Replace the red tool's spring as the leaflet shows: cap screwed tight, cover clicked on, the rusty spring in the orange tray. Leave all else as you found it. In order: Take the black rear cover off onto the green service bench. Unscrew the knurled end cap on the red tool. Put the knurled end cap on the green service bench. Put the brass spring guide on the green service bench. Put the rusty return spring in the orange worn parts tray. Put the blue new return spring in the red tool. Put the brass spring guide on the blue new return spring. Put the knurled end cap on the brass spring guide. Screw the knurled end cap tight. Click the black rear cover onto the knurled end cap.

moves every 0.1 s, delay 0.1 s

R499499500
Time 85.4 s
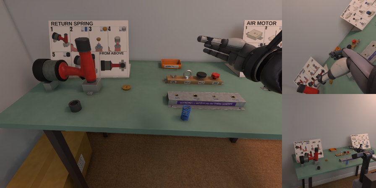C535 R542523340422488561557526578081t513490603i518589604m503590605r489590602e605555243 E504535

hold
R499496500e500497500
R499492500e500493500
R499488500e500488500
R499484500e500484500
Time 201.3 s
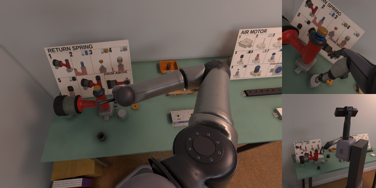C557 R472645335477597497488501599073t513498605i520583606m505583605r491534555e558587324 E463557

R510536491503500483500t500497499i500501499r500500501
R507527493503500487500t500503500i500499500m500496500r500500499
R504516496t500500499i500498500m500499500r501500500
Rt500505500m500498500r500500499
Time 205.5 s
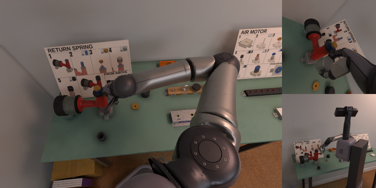C557 R471629329500600500430500571039t514515604i520567605m505567605r492536547e562578323 E463557

R485462504500477500500m500487497
R479464510500477500500t501523494i499488498m500488497
R471469517500477501500t502521495i499489498m500489497
R466477523500476501500t501519496i499491499m500491498e474498512
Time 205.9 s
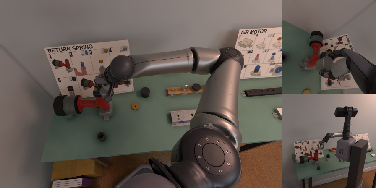C557 R466617331501600500413501550039t513516604i521567605m505567605r492536547e562574323 E463557

R464485526500476501500t501515497i499493499m500493498e470501513
R470496522500480500500t501513498i499495500m501494499
R480508514t501511498m501495499
R490513507501494500500t501512498m501494499
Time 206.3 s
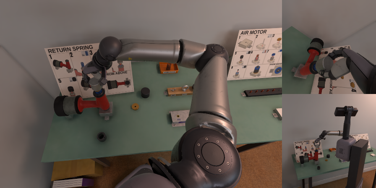C557 R455614339501600499404501527040t513515605i521567605m505567605r492536547e553574327 E463557

R497510502t501515497i499493499m500492498
Rt501518496i498491499m500490498
Rt502520496i498490499
hold
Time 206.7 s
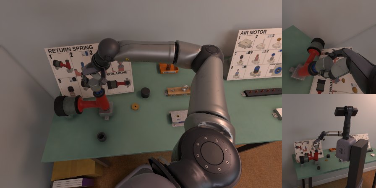C557 R454617341500600500403500523039t513515604i520567605m505567605r492536547e550575328 E463557

hold
hold
Rt501517496i499491499
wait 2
R500504498t501516497i499492499m500491498
R500509498499500500500
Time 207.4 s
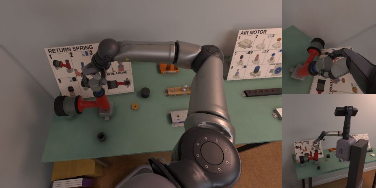C557 R454617341500600500403500524039t513515605i520567606m505567605r492536547e550575328 E463557

R500515498
R500517499
R500516499
R500513499
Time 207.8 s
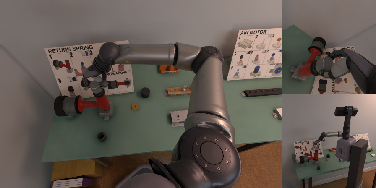C557 R454621340500600499403501524039t513515605i520567606m505567605r492536547e551576328 E463557

R500510498
R499508498
hold
R499502499
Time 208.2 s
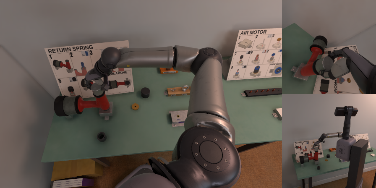C557 R454625340500600499403501524040t513515605i520567606m505567605r492536547e551578328 E463557

hold
hold
R499501499500507500500t501523494i499490498m500489497
R499501499500517499500t501524493i499489498
R499502498500534499500t502525493
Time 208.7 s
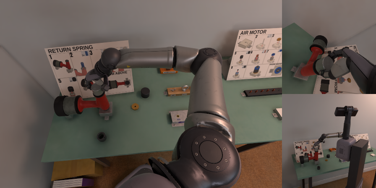C557 R454626341500600499403500525039t513515605i520566605m505567605r492536547e550578328 E463557

R499502498500549499500t503524494e485501504
R498501499501560499500
R498501499501565500500t504522495i498490499m500489498e461507507
R498501499501567500500t504520495i499491499m500490498
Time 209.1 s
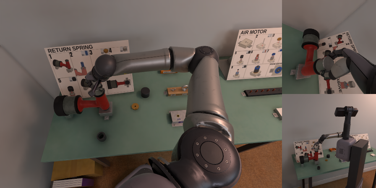C557 R454625340501600498424502565039t511516604i521566605m505567605r492536547e546576329 E463557

R497501499502567500500t503519496i499492499m500491498
R497501500501567499500t503518496
R497501500501567499500e440486499
R498501500501567499500t504518496i498493499
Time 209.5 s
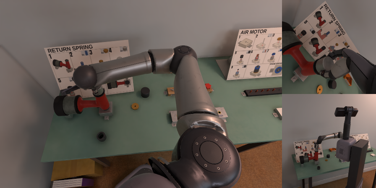C557 R453625340500600498489502599039t511515604i521566605m505567604r492536547e531578331 E463557

R498501500502567498500t505519496e443465490
R498501500501567498500t505521495i498492499m500490498e447462486
R499501501501567498500t505523494i499489499m500488498e449459482
R499501501501563499500t505528492i499487498m500486497e456469481
